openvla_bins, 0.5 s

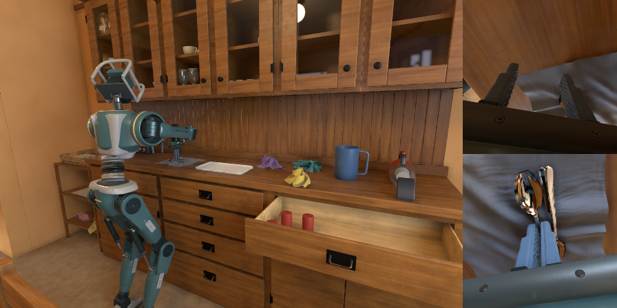R -401 23 1845, 3 98 19, -57 18 -81, 5. L -550 -22 1887, 3 98 20, 90 -12 43, 56. Base. Camera 599, -3 -98 -20

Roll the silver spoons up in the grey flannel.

127 134 130 129 138 130 11 128 128 128 128 128 128 129 128 128 128
